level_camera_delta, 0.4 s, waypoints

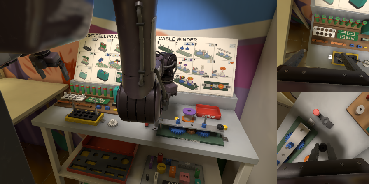R 113 386 659, 0 100 0, -56 0 83, 22. L -381 273 730, 7 94 34, 98 0 -19, 110. Base. Camera 457, 0 43 90, 100 -1 0

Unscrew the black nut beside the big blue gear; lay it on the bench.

R501544509500553500478 L500500500
